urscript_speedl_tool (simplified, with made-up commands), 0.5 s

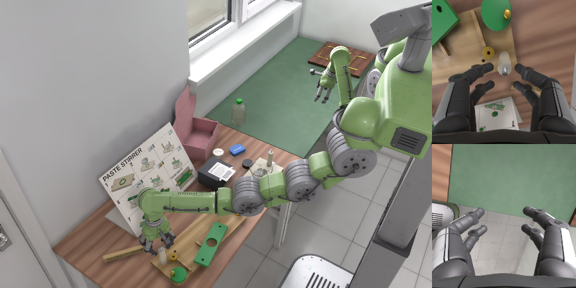R 500 1005 1490, -7 94 34, 28 -30 91, 66, tips 19 -41 147, 18 41 147, -18 41 147, -18 -41 146. L -204 1177 766, 0 100 0, -83 0 -56, 35, tips 18 25 146, 18 -26 147, -18 -25 146, -18 26 147. Base. Camera 1275, 0 67 75, 100 0 0

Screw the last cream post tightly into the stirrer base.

right: speedl(in_tool([0.000, 0.000, 0.000, 0.00, 0.00, 0.00]), a=5)
right: rq_move(121)
right: set_thumb([0.000, 0.000, 0.000])
right: set_index([0.000, 0.000, 0.000])
right: set_middle([0.000, 0.000, 0.000])
right: set_ring([0.000, 0.000, 0.000])
left: speedl(in_tool([0.000, 0.000, 0.000, 0.00, 0.00, 0.00]), a=5)
left: rq_move(217)
left: set_thumb([0.000, -0.011, 0.001])
left: set_index([0.000, 0.016, 0.001])
left: set_middle([0.000, 0.012, 0.001])
left: set_ring([0.000, -0.014, 0.001])
set_base([0.000, 0.000, 0.000])
